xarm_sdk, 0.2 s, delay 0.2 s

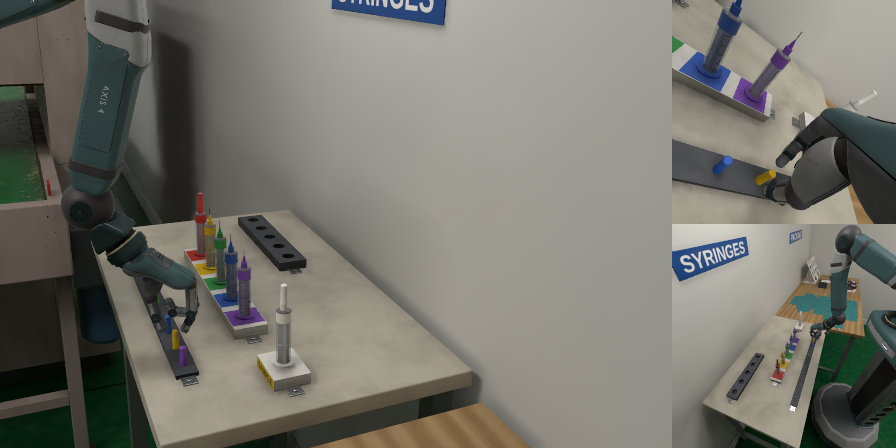R 342 -225 52, 0 0 -100, 76 -65 0, 10, tips 15 29 125, 15 65 126, 6 44 74. Base. Camera -145 -1120 597, 64 69 -34, 74 -67 3
arm.set_servo_cartesian([341.8, -225.3, 51.8, -180.0, 0.2, 49.2])
arm.set_gripper_position(88)
arm.move_thumb(15.2, 29.2, 124.7)
arm.move_index(15.4, 64.6, 125.6)
arm.move_middle(6.4, 43.6, 74.1)
base.move(0.0, 0.0, 0.0)

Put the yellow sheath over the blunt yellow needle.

arm.set_servo_cartesian([341.5, -225.4, 38.7, -180.0, 0.2, 48.8])
arm.set_gripper_position(4)
arm.move_thumb(15.3, 37.7, 124.7)
arm.move_index(16.1, 55.8, 125.6)
arm.move_middle(6.3, 43.8, 73.8)
